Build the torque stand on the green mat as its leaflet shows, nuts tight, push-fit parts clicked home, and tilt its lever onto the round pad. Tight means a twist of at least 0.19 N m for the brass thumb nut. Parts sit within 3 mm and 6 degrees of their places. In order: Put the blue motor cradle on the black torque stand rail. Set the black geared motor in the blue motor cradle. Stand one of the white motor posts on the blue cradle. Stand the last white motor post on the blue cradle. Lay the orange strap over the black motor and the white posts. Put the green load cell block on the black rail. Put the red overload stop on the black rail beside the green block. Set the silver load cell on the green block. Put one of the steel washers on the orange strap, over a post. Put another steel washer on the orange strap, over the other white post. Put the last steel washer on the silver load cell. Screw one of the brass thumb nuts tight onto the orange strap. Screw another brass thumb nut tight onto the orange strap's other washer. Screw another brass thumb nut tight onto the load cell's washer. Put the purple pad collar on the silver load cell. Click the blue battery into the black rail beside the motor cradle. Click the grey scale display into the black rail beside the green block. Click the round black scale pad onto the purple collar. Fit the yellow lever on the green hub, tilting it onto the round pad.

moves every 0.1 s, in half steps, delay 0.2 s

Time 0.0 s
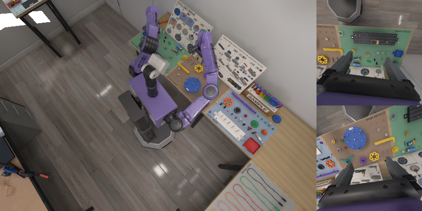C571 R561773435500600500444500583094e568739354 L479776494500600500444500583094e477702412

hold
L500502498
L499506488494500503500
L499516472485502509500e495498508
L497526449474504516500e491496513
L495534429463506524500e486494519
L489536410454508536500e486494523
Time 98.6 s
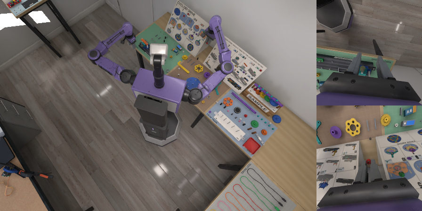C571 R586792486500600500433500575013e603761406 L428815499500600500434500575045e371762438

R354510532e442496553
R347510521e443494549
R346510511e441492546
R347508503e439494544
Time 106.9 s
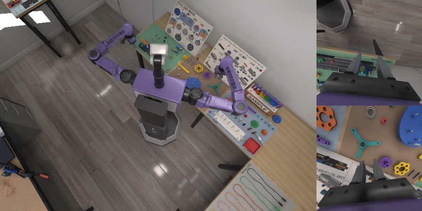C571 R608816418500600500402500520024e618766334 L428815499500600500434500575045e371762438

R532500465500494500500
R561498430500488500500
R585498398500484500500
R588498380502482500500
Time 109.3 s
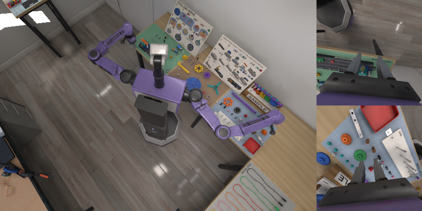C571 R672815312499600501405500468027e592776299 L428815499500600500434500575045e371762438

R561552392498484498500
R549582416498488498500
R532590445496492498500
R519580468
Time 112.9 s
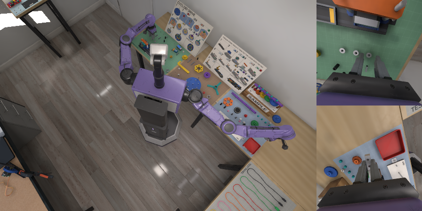C571 R681816295500600500410500457013e600776306 L470835540500600500433500574033e424765471

hold
hold
hold
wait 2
L498500500
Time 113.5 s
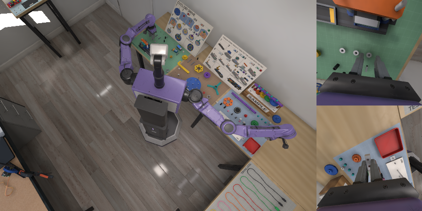C571 R681815295500600500410500456013e600776306 L470835540500600500433500574033e424765471

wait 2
R478494540500498500500
R456490582
R436490614500496500500
R425494629502496502500 L498500502
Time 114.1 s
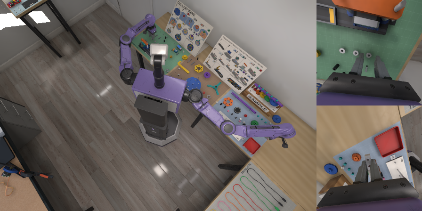C571 R678814302501600499410501456013e597777303 L470835540500600500433500574033e424765471

R422500635502496502500
R422504637502496504500e466496477
R422506637502494504500e476494483
R422504635
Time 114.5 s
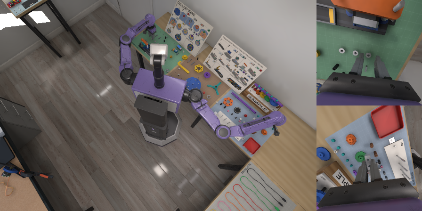C571 R667814323501600499411501454013e589776297 L470835540500600500433500574033e424765471

R422504635502496502500
R422502635502496502500
R424504637502496502500
R424504637502494502500
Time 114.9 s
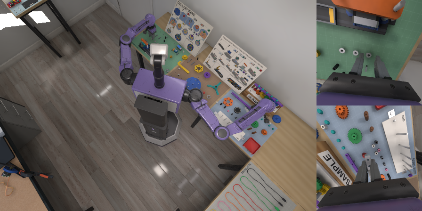C571 R656815341501600499412500452013e587774296 L470835540500600500433500574033e424765471

R424504635e530488519
R422504635502496500500e539488528
R422504635502496500500
R420504635500496500500
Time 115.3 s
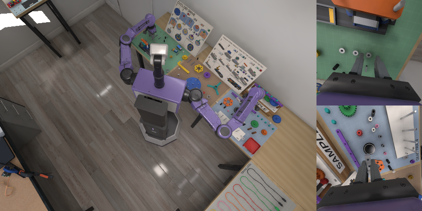C571 R643815365501600500414500450013e591771299 L470835540500600500433500574033e424765471

R420502633500494502500
R418502633
R419504631502494502500
R417504630
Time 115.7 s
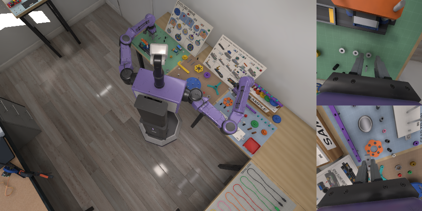C571 R631816386500600499415500448013e600768306 L470835540500600500433500574033e424765471

R415502628502496500500
R411502626502496500500
R405502621502496500500
R400502617502494500500
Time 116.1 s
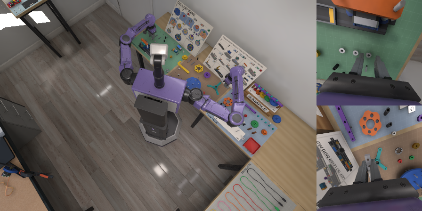C571 R618816406500600499416500446013e611767320 L470835540500600500433500574033e424765471

R393502610
R387502603500496500500
R380502595500496500500
R375502588502496500500
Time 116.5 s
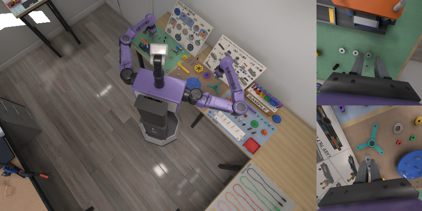C571 R603817421500600500417500444013e619767339 L470835540500600500433500574033e424765471

R369502581502494500500e511504632
R366502575e499504635
R364502571502494500500e488504640
R362502569e476500640
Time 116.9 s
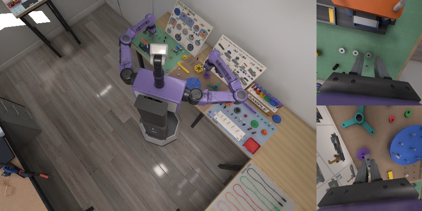C571 R583817435501600500419500442013e621768360 L470835540500600500433500574033e424765471

R361502566502496502500e466500639
R359502566502496502500e452496642
R359502564502496502500e442496637
R359502562502494500500e431492632
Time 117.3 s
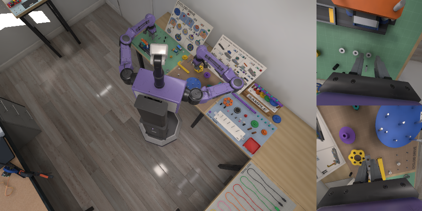C571 R562818445500600500420500440013e617768383 L470835540500600500433500574033e424765471

R359504560e421492625
R357504560502496500500e410492620
R357502560502496500500e402498611
R357502560502496502500e393498602
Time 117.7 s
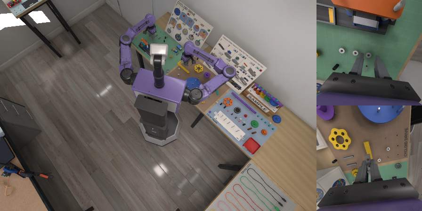C571 R539818455501600500422500438013e605766403 L470835540500600500433500574033e424766471

R357502560502496502500e388500591
R359502560502496502500e379500582
R359502560502496500500e368500575
R359504558502496500500e365504563
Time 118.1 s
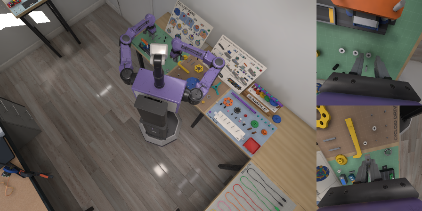C571 R514819465500600499423500436013e587766419 L470835540500600500433500574033e424765471

R359510558502494500500e358506552
R368518555e363514539
R395530544e389520525
R429538531e422526512
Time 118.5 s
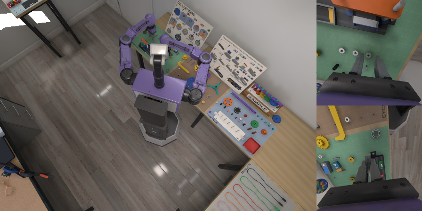C571 R495820473501600499425500434013e565767428 L470835540500600500433500574033e424766471

R462532518
hold
R495508506
hold
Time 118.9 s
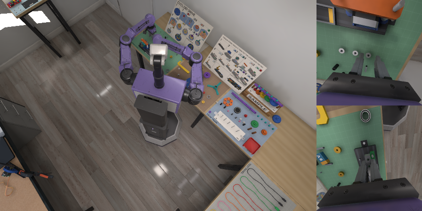C571 R486825477500600500425500434013e555770430 L470835540500600500433500574033e424766471

hold
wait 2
R498500498
R494502495500498500500
R491504493
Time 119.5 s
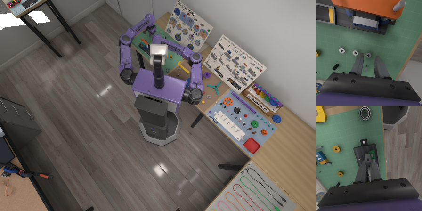C571 R486826477500600500425500434013e555770430 L470835540500600500433500574033e424766471

R489504491
R489504491
R489506493
R492506495
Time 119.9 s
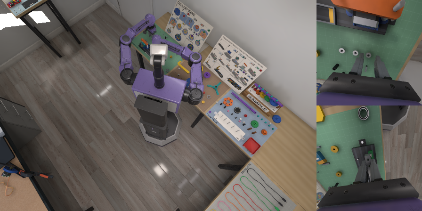C571 R484827476500600500426500433013e554770430 L470835540500600500433500574033e424766471

R496508498
R498510498
R498514498
R500500500 B500500500
hold
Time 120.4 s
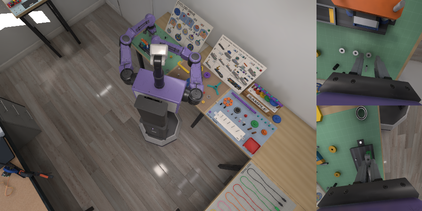C571 R483827476501600500426501433013e553770430 L470835540500600500433500574033e424766471

hold
R500500500
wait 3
R498498498
hold
